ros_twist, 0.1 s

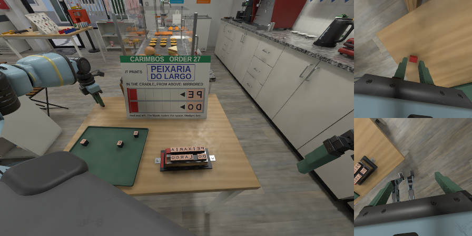R 400 -220 214, 0 0 -100, 0 -100 0, 110. L 520 655 32, 0 0 -100, -22 -98 0, 30. Base. Camera 208 33 449, 64 29 -71, 41 -91 0

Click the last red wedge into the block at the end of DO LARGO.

right_twist: {linear: {x: 0.000, y: 0.000, z: 0.000}, angular: {x: 0.00, y: 0.00, z: 0.00}}
right_gripper: {position: 0.110}
left_twist: {linear: {x: 0.003, y: 0.002, z: -0.022}, angular: {x: 0.00, y: 0.00, z: 0.00}}
left_gripper: {position: 0.030}
cmd_vel: {linear: {x: 0.000, y: 0.000}, angular: {z: 0.00}}
